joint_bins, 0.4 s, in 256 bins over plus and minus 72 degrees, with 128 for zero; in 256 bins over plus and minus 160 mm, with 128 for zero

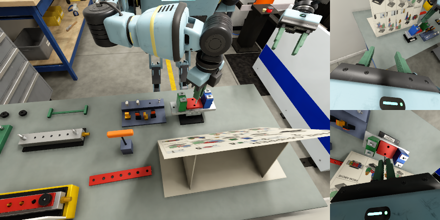R joints 118 8 -85 76 -87 97 -150, 529 -1 159, 0 0 -100, -62 79 -1, 9. L joints 79 106 -47 137 -76 40 0, 408 338 229, 63 -44 -64, -57 -82 0, 58. Torso joints 441. Base. Camera 858 -165 566, -56 9 -82, 12 99 2

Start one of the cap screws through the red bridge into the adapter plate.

127 128 128 128 128 128 128 1 128 128 128 128 128 128 128 135 128 128 128 128
